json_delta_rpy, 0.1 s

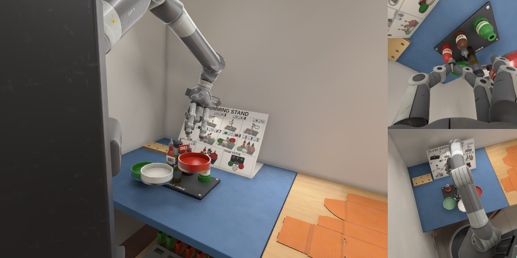R 471 -378 211, -7 34 -94, -100 -4 6, 3, tips 0 -14 175, 30 95 176, 0 12 178, -30 95 176. Base. Camera -484 -129 499, 92 -26 -29, -26 -96 5

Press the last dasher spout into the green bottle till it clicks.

{"arm": {"position": {"x": -21.7, "y": -10.1, "z": 3.1}, "rotation": {"roll": -0.1, "pitch": 0.0, "yaw": 3.1}, "grip": 0.00}}
